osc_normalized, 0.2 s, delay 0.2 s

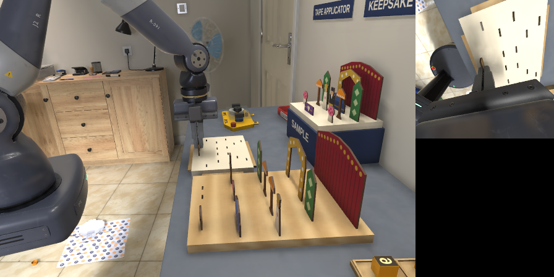R 472 86 44, -1 -1 -100, 96 -28 0, 2. Base. Camera 312 -594 336, 25 89 -37, 95 -29 -7

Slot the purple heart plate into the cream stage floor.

[0.000, -0.001, -0.024, 0.000, 0.000, 0.000, 1.00, 0.000, 0.000, 0.000]
